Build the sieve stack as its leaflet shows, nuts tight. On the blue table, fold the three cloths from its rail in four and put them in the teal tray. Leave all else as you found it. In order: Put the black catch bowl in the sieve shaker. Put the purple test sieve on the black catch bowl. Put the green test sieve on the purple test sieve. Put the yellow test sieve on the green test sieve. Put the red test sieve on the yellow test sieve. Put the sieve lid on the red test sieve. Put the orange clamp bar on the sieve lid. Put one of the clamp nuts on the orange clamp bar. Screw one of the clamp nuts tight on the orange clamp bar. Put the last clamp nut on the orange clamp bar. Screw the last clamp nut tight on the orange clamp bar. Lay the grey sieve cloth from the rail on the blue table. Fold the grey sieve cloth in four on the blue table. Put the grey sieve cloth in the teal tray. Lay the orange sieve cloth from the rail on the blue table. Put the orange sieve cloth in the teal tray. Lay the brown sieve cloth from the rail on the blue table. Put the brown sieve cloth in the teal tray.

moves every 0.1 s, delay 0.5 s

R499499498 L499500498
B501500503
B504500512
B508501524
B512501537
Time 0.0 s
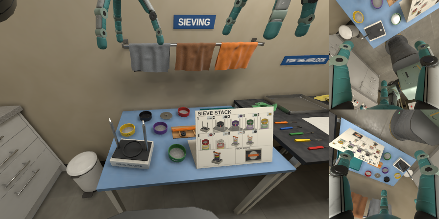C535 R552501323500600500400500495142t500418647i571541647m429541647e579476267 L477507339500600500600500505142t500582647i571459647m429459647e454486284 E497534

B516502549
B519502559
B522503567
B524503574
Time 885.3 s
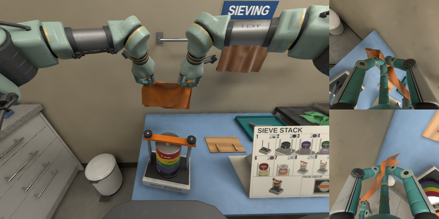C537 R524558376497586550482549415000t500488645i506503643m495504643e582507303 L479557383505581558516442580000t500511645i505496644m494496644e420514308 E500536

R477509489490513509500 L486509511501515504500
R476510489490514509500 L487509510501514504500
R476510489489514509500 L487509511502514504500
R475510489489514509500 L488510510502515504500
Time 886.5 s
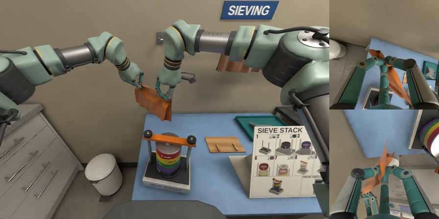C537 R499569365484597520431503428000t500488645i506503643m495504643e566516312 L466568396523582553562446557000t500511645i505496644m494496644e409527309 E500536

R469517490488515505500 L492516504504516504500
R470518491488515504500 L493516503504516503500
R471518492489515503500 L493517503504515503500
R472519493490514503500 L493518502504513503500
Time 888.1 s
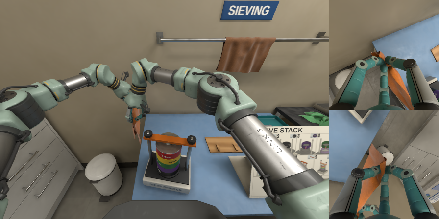C537 R461597357471595490405470492001t500488645i506503644m495504643e533540318 L456594402542579544589454498000t500511645i505496644m494496644e403549311 E500536

hold
L501499498
hold
hold
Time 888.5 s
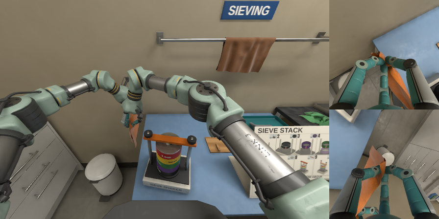C537 R457602356471595488405470499001t500488645i506503644m495504643e529545318 L455600402543579543589456492000t500511645i505496644m494496644e402552311 E500536

hold
hold
R502498498
hold
hold
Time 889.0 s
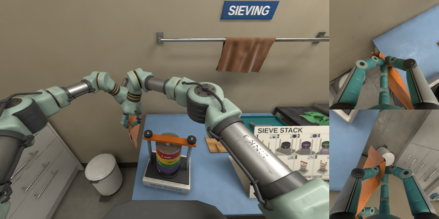C537 R457603356470595489405470500001t500488645i506503644m495504643e529545318 L455601401543579543589456491000t500511645i505496644m494496644e402552311 E500536

hold
hold
hold
R502501498500499499500 L501501499500499500500
R502504497 L501503499
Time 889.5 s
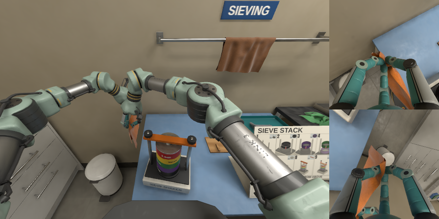C537 R457603356470595489405470500001t500488645i506503644m495504643e529545318 L455601401543579543589456491000t500511645i505496644m494496644e402552311 E500536

R501507497 L501508499
R501509497 L502510498
R502511498499500500500 L502513498
R502513498499500499500 L503514498
R503514498 L503515499
R503513498499500498500 L504514499
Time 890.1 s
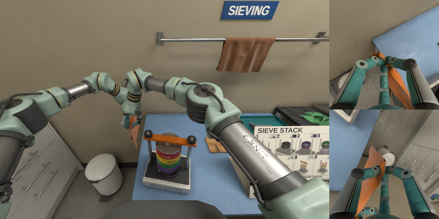C537 R457604356471595488404471499001t500488645i506503644m495504643e528546318 L455602402543579543589456492000t500511645i505496644m494496644e402553311 E500536

R506511499 L505512499
R509510499498500498500 L509510499
R514509499498500497500 L513509500
R518508499498500497500 L517508500
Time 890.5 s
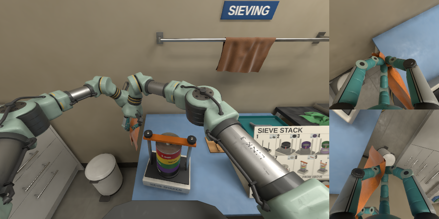C537 R457609356472595487404472499001t500488645i506503644m495504643e527548318 L456607402543579543589456492000t500511645i505496644m494496644e402556311 E500536

R520507500498500497500 L520508500
R522507500498499497500 L522507500
R522507500 L522507500
R523507500 L522507500
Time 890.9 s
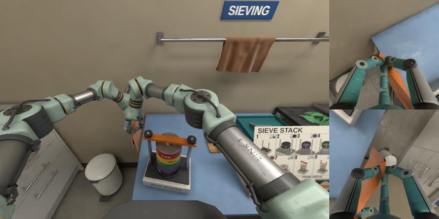C537 R459613356475596485403474500001t500488645i506503644m495504643e527551318 L458612402543579543589456492000t500511645i505496644m494496644e404559312 E500536

R523507499499500499500 L523507499
R525507500 L524507500
R525507500499500499500 L525507500
R525508500 L525507500
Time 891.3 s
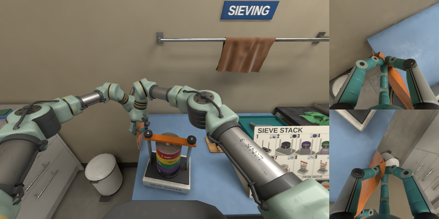C537 R466616357478596483403478500001t500488645i506503644m495504643e531552319 L465615403543579543589456492000t500511645i505496644m494496644e408560314 E500536

R525508499 L525507499
R524508499499500499500 L524508499
R524508498 L523508498
R522508499 L522508498
